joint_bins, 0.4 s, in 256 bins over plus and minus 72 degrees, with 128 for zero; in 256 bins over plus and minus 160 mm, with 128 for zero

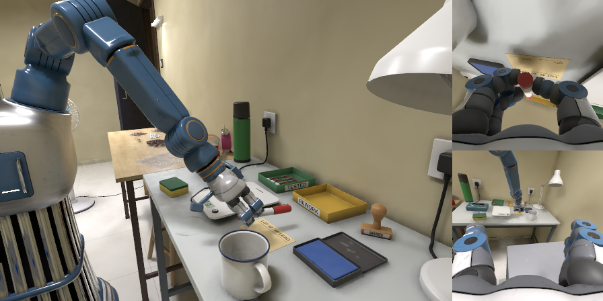R joints 30 43 5 124 74 66 -88, 408 -86 315, 26 96 -7, 96 -25 12, 115, tips 0 -72 116, 15 70 117, -15 70 117. L joints 13 75 -44 73 106 -1 -120, 534 554 62, 29 51 -81, -95 6 -31, 11, tips 0 17 108, 15 -17 110, -15 -17 110. Torso joints 256. Camera 989 293 351, -87 41 -26, 43 90 -3

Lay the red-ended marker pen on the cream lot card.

128 128 128 128 128 128 128 255 128 128 128 128 128 128 128 128 128 131 131 130 124 127 127 129 0 128 128 128 127 128 128 128 128 128 128
